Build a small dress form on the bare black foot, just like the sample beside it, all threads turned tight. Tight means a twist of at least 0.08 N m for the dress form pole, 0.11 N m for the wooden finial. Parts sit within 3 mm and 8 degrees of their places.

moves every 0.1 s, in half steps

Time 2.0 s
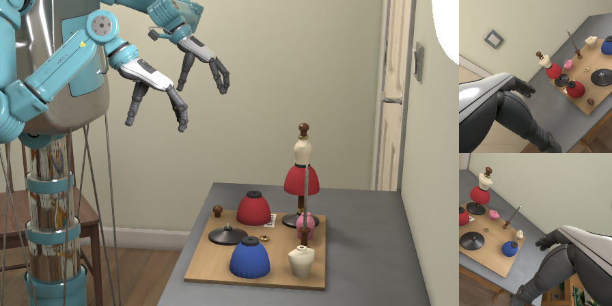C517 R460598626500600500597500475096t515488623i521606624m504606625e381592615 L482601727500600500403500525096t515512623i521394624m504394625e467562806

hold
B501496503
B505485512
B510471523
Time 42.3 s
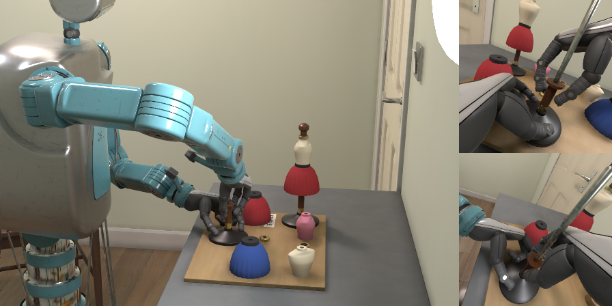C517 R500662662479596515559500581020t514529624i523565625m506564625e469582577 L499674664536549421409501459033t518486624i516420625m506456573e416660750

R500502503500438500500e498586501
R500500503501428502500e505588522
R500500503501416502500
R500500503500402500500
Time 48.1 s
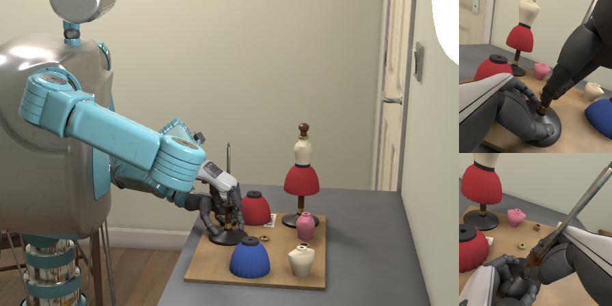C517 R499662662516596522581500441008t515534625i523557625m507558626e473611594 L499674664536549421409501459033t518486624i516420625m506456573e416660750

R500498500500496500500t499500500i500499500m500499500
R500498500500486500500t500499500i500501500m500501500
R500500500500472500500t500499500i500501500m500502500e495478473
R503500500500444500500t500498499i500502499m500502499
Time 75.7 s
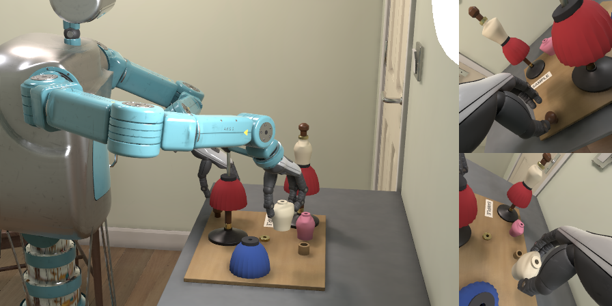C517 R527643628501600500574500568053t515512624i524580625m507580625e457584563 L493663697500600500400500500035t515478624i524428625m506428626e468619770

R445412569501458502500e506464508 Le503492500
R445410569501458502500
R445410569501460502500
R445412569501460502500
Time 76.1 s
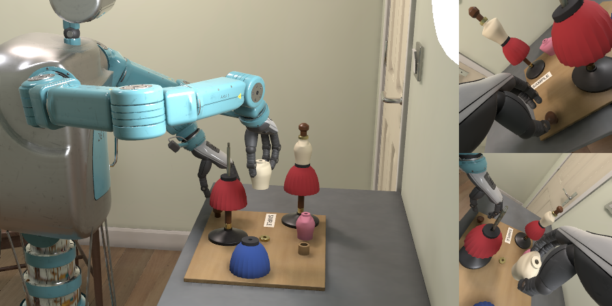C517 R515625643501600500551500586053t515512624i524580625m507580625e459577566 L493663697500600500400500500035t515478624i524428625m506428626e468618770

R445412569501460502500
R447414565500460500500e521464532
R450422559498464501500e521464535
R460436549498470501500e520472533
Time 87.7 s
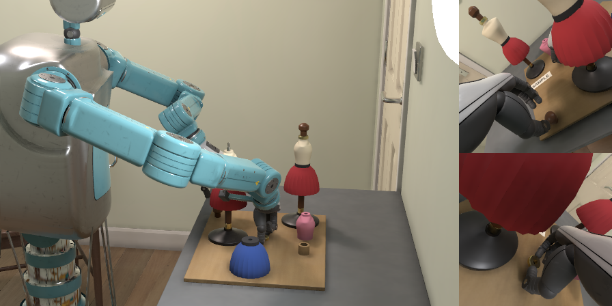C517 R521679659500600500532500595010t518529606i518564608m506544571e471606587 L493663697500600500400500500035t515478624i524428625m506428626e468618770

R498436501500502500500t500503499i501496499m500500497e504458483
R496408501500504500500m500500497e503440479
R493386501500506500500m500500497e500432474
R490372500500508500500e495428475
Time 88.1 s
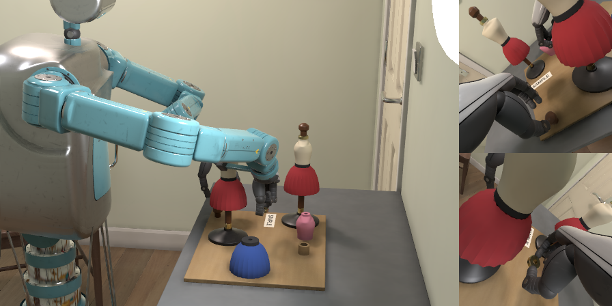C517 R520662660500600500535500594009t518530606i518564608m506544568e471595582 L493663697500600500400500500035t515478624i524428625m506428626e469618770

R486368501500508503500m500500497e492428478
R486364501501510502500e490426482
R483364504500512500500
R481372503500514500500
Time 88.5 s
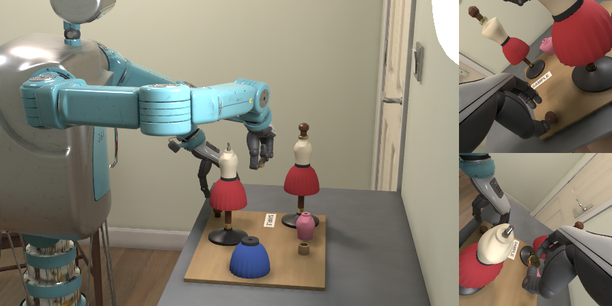C517 R517631660500600500543500590009t518530606i518564608m506544565e469580578 L493663697500600500400500500035t515478624i524428625m506428626e469618770

R477382504498516501500
R474406503500520503500e484444493
R473434505501522502500e484454493
R467464504500524500500e485464494
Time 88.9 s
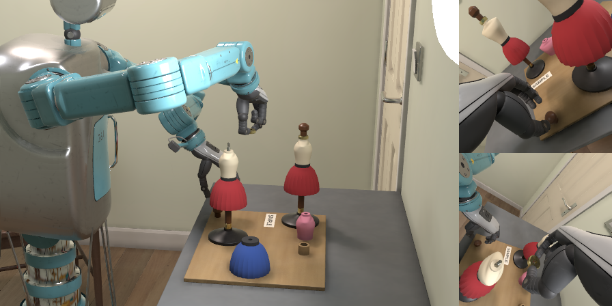C517 R511613661500600500556500583009t518530606i518564608m506544565e466568576 L493663697500600500400500500035t515478624i524428625m506428626e469619770

R461486506500528500500e485472492
R455498506500530500500e486476493
R455502506500532500500e487472497
R463508505500528500500
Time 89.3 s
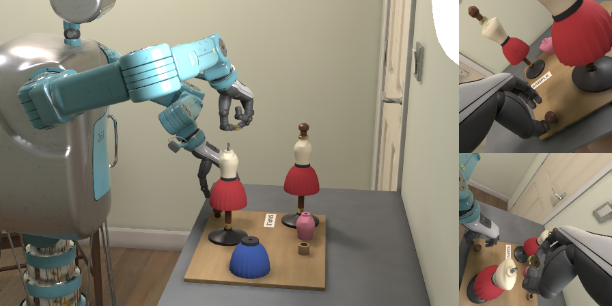C517 R502612662500600500572500569009t518530606i518564608m506544565e463562575 L493663697500600500400500500035t515478624i524428625m506428626e468618770

R473520505501520502500
R484528503501512502500
R493530501
R497524500
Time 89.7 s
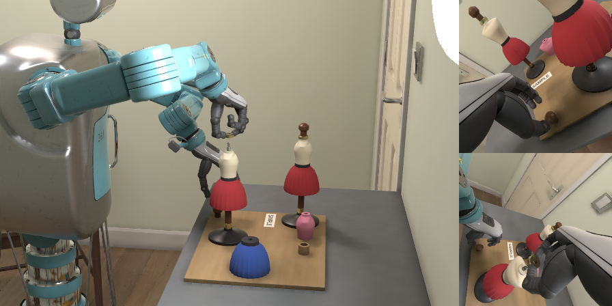C517 R499618662500600500577500563009t518530606i518564608m506544565e463563575 L493663697500600500400500500035t515478624i524428625m506428626e469618770

hold
hold
hold
R502500499498500501500
R503500497500502503500
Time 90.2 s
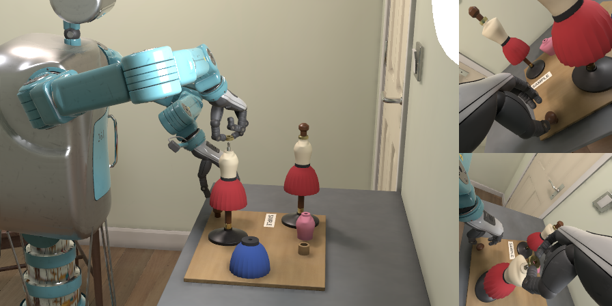C517 R499619662499600500577501564009t518530606i518564608m506544565e463563575 L493663697500600500400500500035t515478624i524428625m506428626e469618770

R502504499
R502508499
R499514498
R500518500
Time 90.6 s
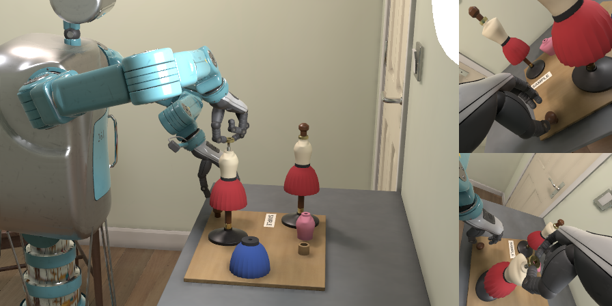C517 R499620662499600500578501563009t518530606i518564608m506544565e464564575 L493663697500600500400500500035t515478624i524428625m506428626e469618770

R500522500
R500522500
R500518500
R500512500
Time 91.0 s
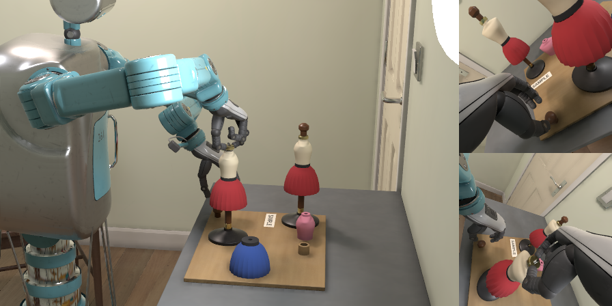C517 R499624662499600500578501563009t518530606i518564608m506544565e464567575 L493663697500600500400500500035t515478624i524428625m506428626e469618770

hold
hold
hold
R500502500500498500500t500501499i500498499 L500512500500502500500
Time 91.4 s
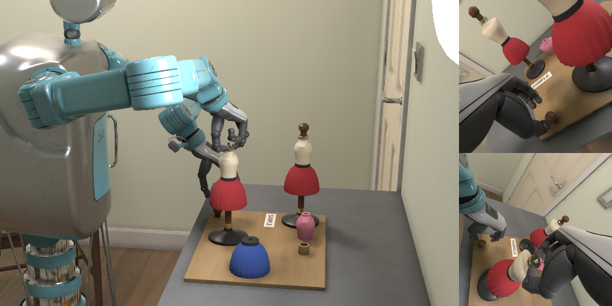C517 R499625662499600500578501563009t518530606i518564608m506544565e465567575 L493663697500600500400500500035t515478624i524428625m506428626e469618770

Rt500499500i500499500 L502524499
Ri500501500 L502534499
R500498500t500498500i500502500 L500538497
R500488500t500498500i500503500 L499536498
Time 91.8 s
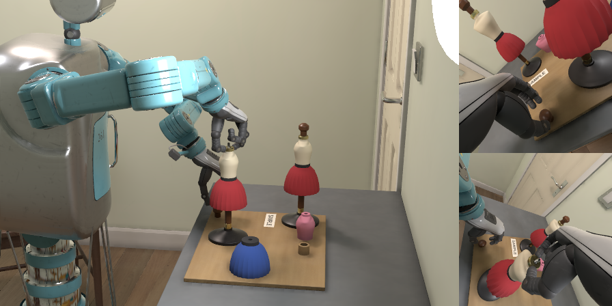C517 R499625662498600500577501564011t518528606i518565608m506544565e465567575 L493669696500600500400500501035t515478624i524428625m506428626e467621770

R500474500t500497501i500503500 L500526500
R500462497500502500500t499492500i499508500m500500504 L498514501
R503458495503504503500t498489502i498512501m500500506e488476495 L498506501
R510468487509512508500t498490504i498512504m500500506
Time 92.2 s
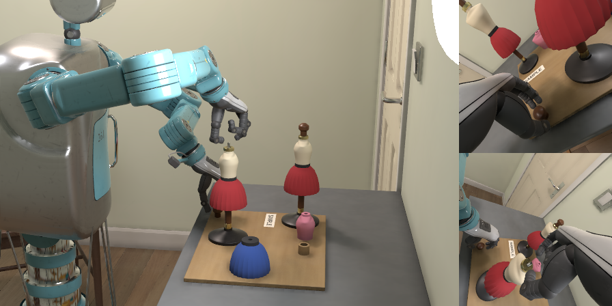C517 R499620661498600500578501563020t517522607i517571608m506544567e463564575 L493673696500600500400500501035t515478624i524428625m506428626e466623770

R516486476519524513500t498492504m500500505
R522508464532538520500m500500504
R523528455545548523500
R513556450552556519500
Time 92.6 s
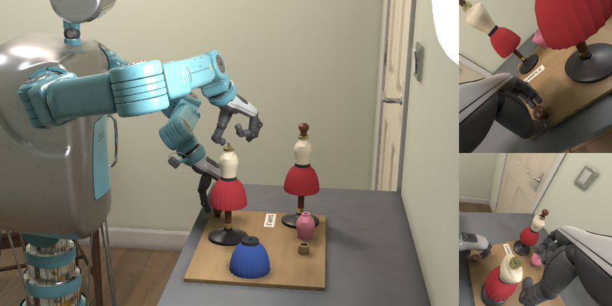C517 R503618657489598519589501546035t515512611i516581612m506543573e457570566 L493673697500600500400500501035t515478624i524428625m506428626e466623770

R501578455555558517500
R489594462553556511500
R480602470551552505500
R474602478544544500500
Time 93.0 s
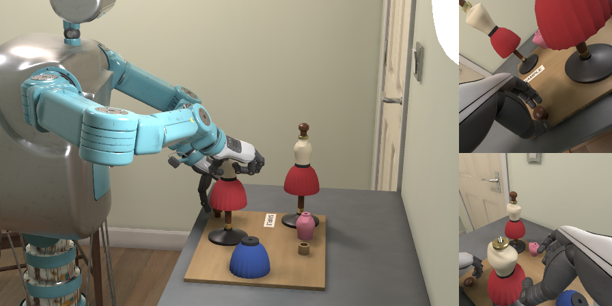C517 R502637649498579561600500503035t515512611i516581612m506544574e445589554 L493673696500600500400500501035t515478624i524428625m506428626e466623770

R470600483539538497500
R469600487535536495500e451590494
R467602491532534494500
R469592497528528493500
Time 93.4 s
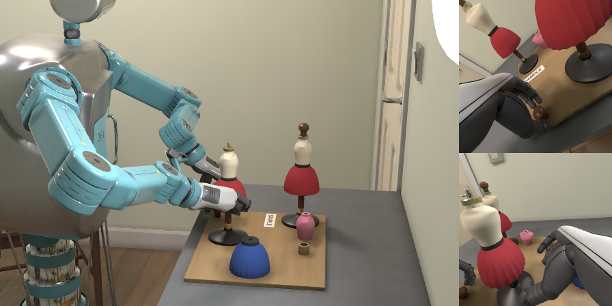C517 R497654646516563576598500480035t515512611i516581612m506544574e434608552 L493673696500600500400500501035t515478624i524428625m506428626e466623770

R476576502522522492500
R486554514515516496500
R499536530507508496500e493560529
R508522538503504497500e499552530
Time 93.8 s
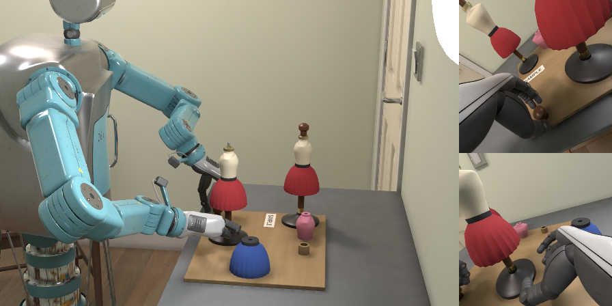C517 R494668649530551581594499466035t515512611i516581612m506544574e429622557 L493673696500600500400500501035t515478624i524428625m506428626e466623770

R511514532e503540526
R509506521e507522518
R503504510e504510507
hold
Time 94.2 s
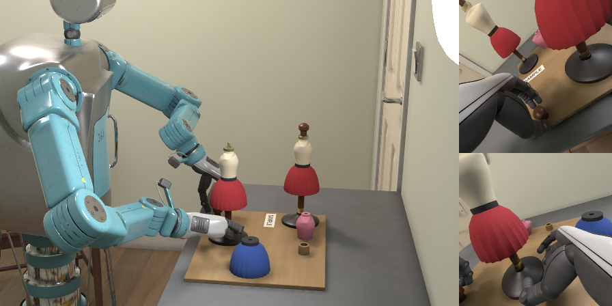C517 R496670654531550581594499465035t515512611i516581612m506544574e430628561 L493673696500600500400500501035t515478624i524428625m506428626e466623770

hold
hold
R505502512 Lt500496500i500505500m500506499
R511506522501500502500 L503500500500500503500
R513514531 Lt500496500i500505500m500505500
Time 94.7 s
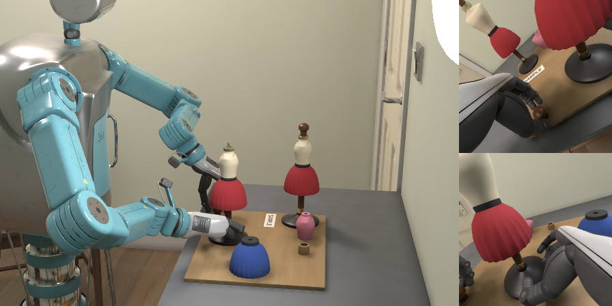C517 R497671656531550581594500465035t515512611i516581612m506544574e431629563 L493673696500600500400500501028t515475624i524432625m506433625e466623770

R513520531 L501500502500500500500t500497500i500505500m500504500
R508522522 Lt500497500i500505500m500504500
R505520509 Lt500497500i500505500m500505500
R501512502 Lt499501500i500505500m501500500
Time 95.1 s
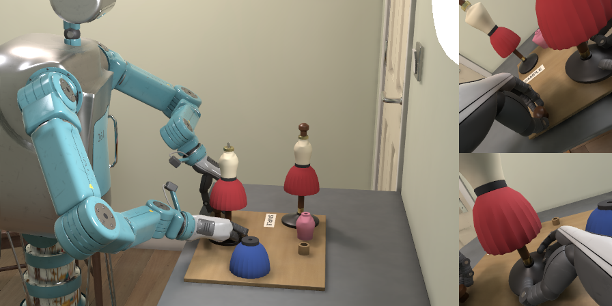C517 R499675661530550581594500465035t515512611i516581612m506544574e433634567 L493673697500600500400500501021t516473624i524437626m506437625e466623770

R500506500 Lt499500500i500501500m500501500
Ri499500500 Lt500493499i499502499m500503499
L500498500t502486497i499504498m499506498
L500490500t502488497m500505498
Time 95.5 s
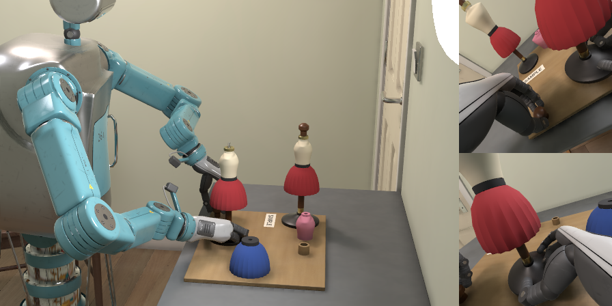C517 R499675661531550581594500465035t516512611i516581612m506544574e433634567 L493673697500600500400500501020t515473624i524439625m507437625e466623771

Rt499501500i499501500 L502476499t501488497i499506498m500506497
L502452499e514476499
L500430497500498500500e522466495
L502404493500494500500e530460483
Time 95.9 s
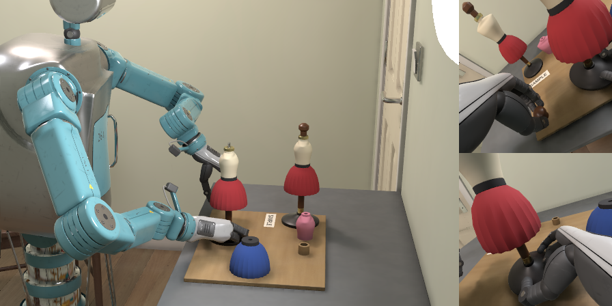C517 R499675661531550581594500465035t516512611i516581612m506544574e433634567 L493666696500600500400500501018t516471624i524439625m507438625e468618770

L504388483501490502500t501488497m499506498e539452465
Rt498501499 L507380471501482502500t501487496i499507498m499507498e554420443
L508382460500472500500t501485496e559386427
L509388448500464500500i499508498m500508497e552368413
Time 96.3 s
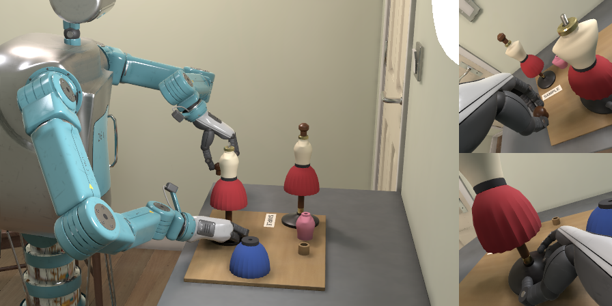C517 R499675661531550581594500465035t515513611i515582612m506544574e433634567 L494639691500600500401500488018t516471624i524439625m506438625e478603760

Ri498500500 L513396440501460502500t501485496e535364404
L515404433501454502500e515364396
Rt499500500 L514410429500450500500e496370392
L513420427500450500500e480386392
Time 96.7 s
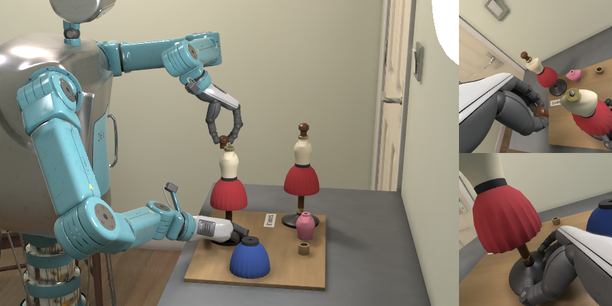C517 R499675661531550581594499465035t515513610i515582612m506544574e433634568 L497619677499600500410499457018t516471624i524439625m506438625e482575739

Rt499500501 L514430432500454500500e471410399
Ri499499501 L512446443499462498500e468436417
L510464455499470498500e471456433
L507490468500478500500e478476451
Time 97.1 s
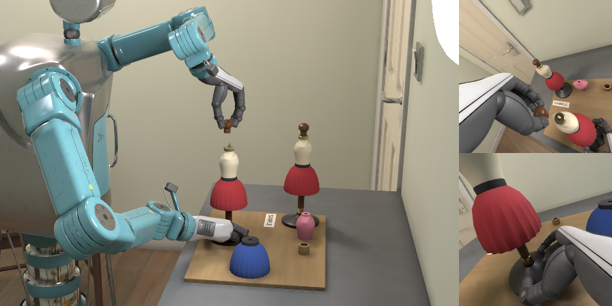C517 R499675661531550581594499465035t515512611i515581612m506544574e433634567 L498608666500600500424500435018t516471624i524439625m506438625e476560720

L506510479500486500500e489496468
L504522492e496500485
L502524499e499500496
L500516500
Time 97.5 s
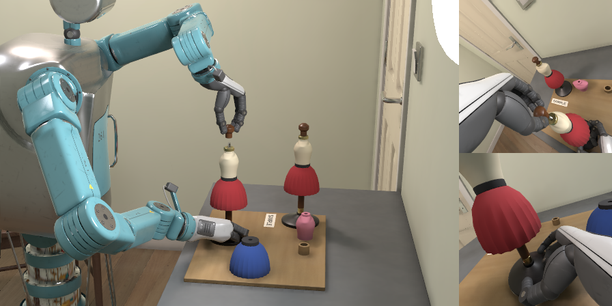C517 R499675661531550581594499465035t515512611i515581612m506544574e433634567 L499610662500600500430500428018t516471624i524439625m506438625e474559716

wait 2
Ri500500499
Rt499500499
R497508500 L502502499
R499510498 L503506500
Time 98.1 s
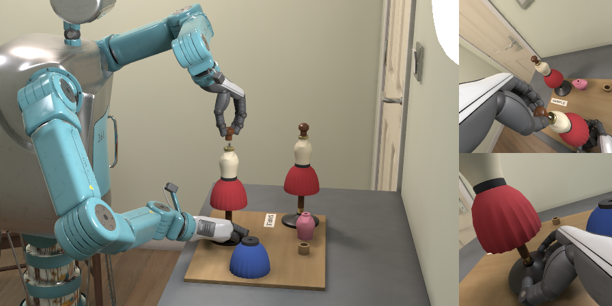C517 R499675661531550581594500465035t516512611i515581611m506544574e433634567 L499611662500600500430500429018t516471624i524439625m506438625e474559716

Rt498500500 L503510500501498502500
Ri499500501 L503514500
L500516500
L500514500
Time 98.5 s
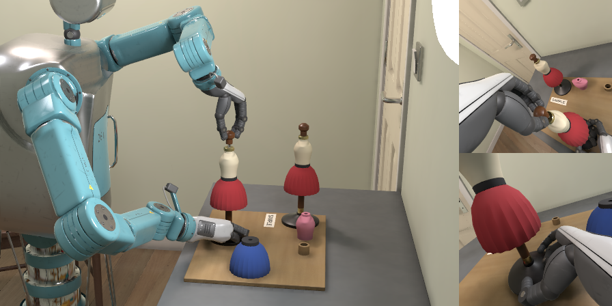C517 R499675661531550581594499465035t516512611i516581611m506544574e433634567 L500614662499600500431500428018t516471624i524439625m506438625e475561716

L500508500
L502504499
Rt497501501
R497510500
hold
Ri498500501 L500502500500502500500
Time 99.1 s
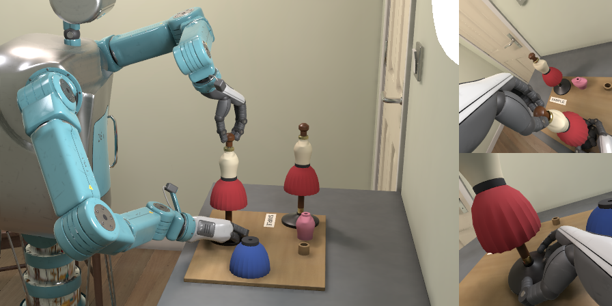C517 R499675661531550581594499465035t516512611i516581612m506544574e433634567 L500615662499600500431500428018t516471624i524439625m506438625e475561716

L500502500500514500500
Rt496501500 L500500500500530500500
L502502499500556500500
L502502499498580501500e511484566
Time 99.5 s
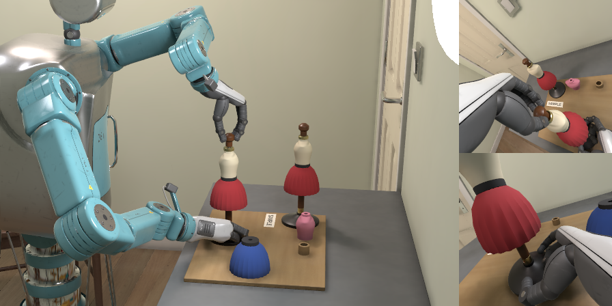C517 R499675661531550581594499465035t515512611i515581612m506544574e433634567 L500615662500600501417500445018t516471624i524439625m506438625e476560720

L503502500498596501500
L500502500500606500500
L500502500500610500500
Ri499500500 L502502499498610501500e508526597
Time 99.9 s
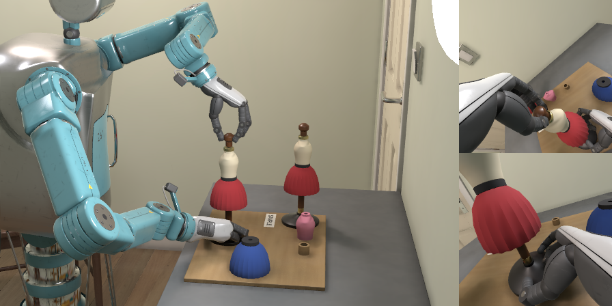C517 R499675661531550581594499465035t515512611i515581612m506544574e433634567 L499615662500600501400500505018t516471624i524439625m506438625e479561739

L502502499498610501500
Rt496501499 L500502500500610500500
L503502500500608500500
L503502500500604500500
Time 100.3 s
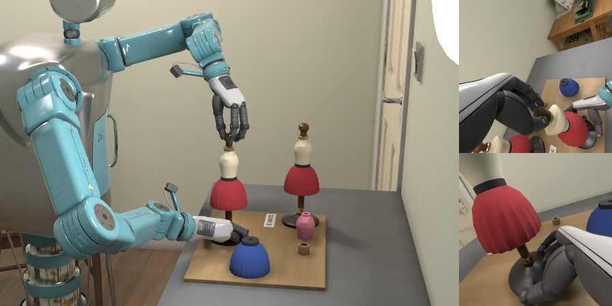C517 R499675661531550581594499465035t515512611i515581612m506544574e433634567 L499615662500600501441499581018t516471624i524439625m506438625e480569754

L503502500500600500500
L502502499500600500500
L502502499500604500500
L502502499500608500500
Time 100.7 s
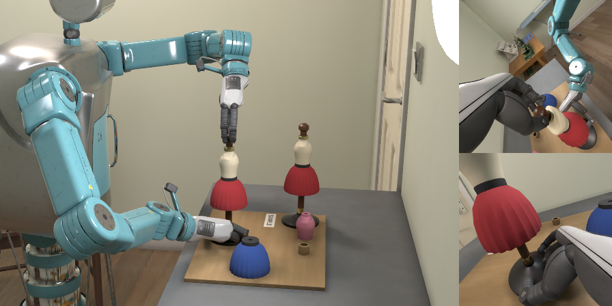C517 R499675661531550581594499465035t515513611i515582612m506544574e433634568 L499615662500600500509500600018t516471624i524439625m506438625e482580752

L502502499500612500500e509520414
L502502499502612499500
L502502499502608499500e495486387
Rt497500500 L500502500502600499500e486466389
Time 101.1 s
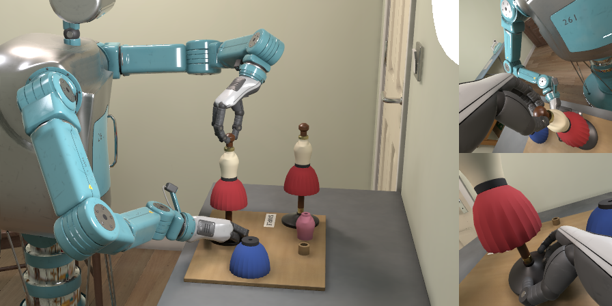C517 R499675661531550581594499465035t515513610i515582612m506544574e433634568 L499615662500600499577500564018t517471624i524439625m506438625e483582733

Ri500500501 L500502500502580499500e482458403
L502502499502556499500
L502502499502532499500e486482455
Rt496501501
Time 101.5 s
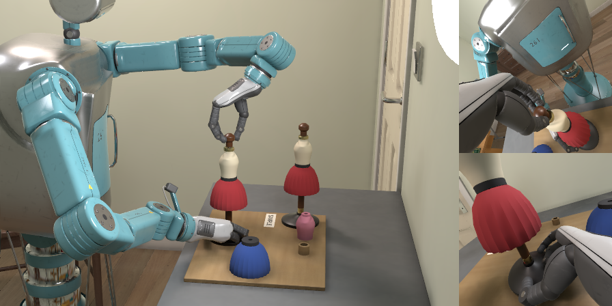C517 R499675661531550581593499465035t516512610i516581612m506544574e433634568 L499615662499600498596501527018t517471624i524439625m506438625e479576718

Ri499500500 L502502499503504497500t499484495m500507497
hold
hold
Rt496500500 Lt499489497i499506498m499505498
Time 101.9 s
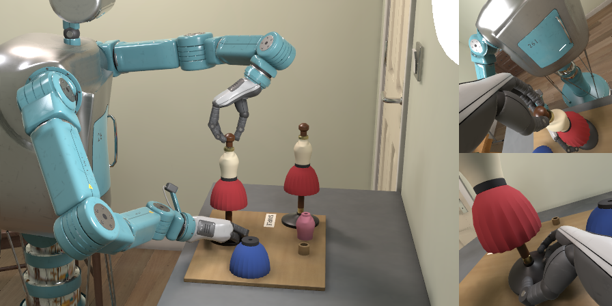C517 R499675661531550581594500465035t515513611i515582612m506544574e433634567 L499615662500600499597501525018t517471624i524439625m507438625e479575717

L502502499502496499500t500497499i500502499m500501499
L502502499502486499500t500501500i500499500m500499500
Ri499499500 L503502500502472499500t500501500i500498500m500499500
L503502500502446499500t500501500i500498500m500498500
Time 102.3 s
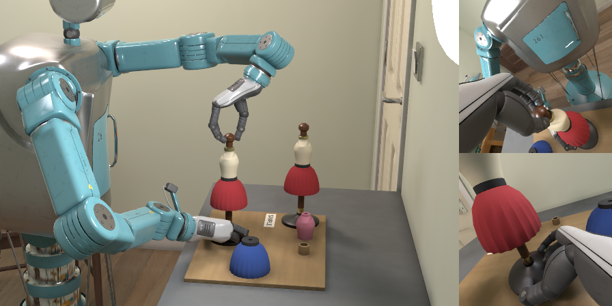C517 R499675661531550581594500465035t515513611i515582612m506544574e433634567 L499615662500600499594500534021t517473624i525437626m507437625e480576721

L503502500502420499500t500502500i500498500m500497500e516494598
Ri499499501 L501500502500402500500t500504500i499494500m500495500
L501500502500392500500t499503500i499494500e498474616
L501500502500388500500t499501500i499496500m500497500
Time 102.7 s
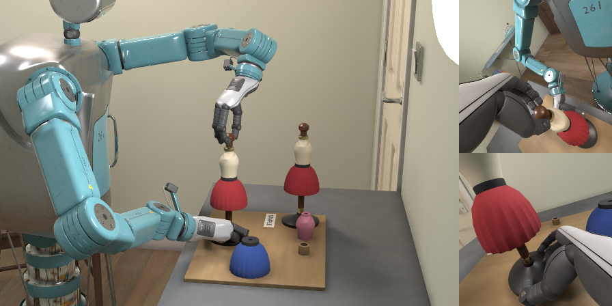C517 R499675661531550581594500465035t515512611i515581612m506544574e433634567 L500615662501600501545499589030t516477624i524431626m507432625e482573742

L501500502498390501500t499499500i500499500e479438578
L500498500498398501500
L501500502498406501500e460396518
Rt495500500 L501500502499412498500
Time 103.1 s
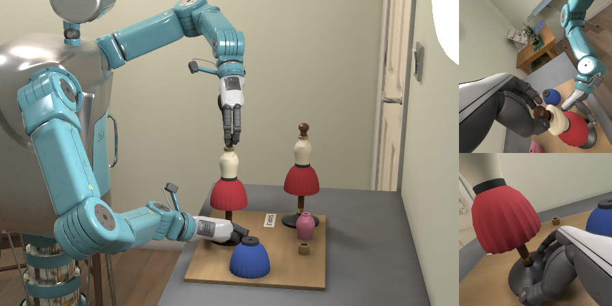C517 R499675661531550581594499465035t515512611i515581612m506544574e433634567 L500615662501600501475499597030t516476624i524431626m507431625e476557753

L501500502499414498500
Ri499499500 L502500499498416501500
L502500499498414501500
L500500500500410500500e469460437
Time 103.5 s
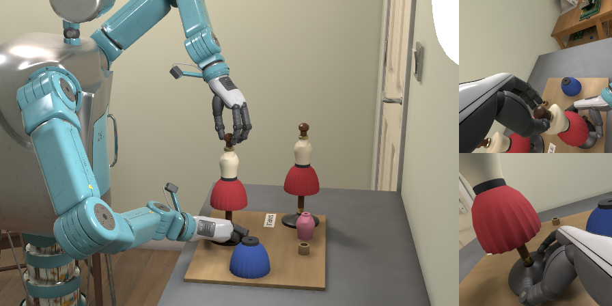C517 R499675661531550581594499465035t515512611i515581612m506544574e433634568 L500615662500600501430499571030t516476624i524431626m507431625e465536743

L503500500500404500500e500502450
L504500499498396501500e507512440
L504500499499390498500e511522426
Ri499500500 L499500498499388498500e525546427
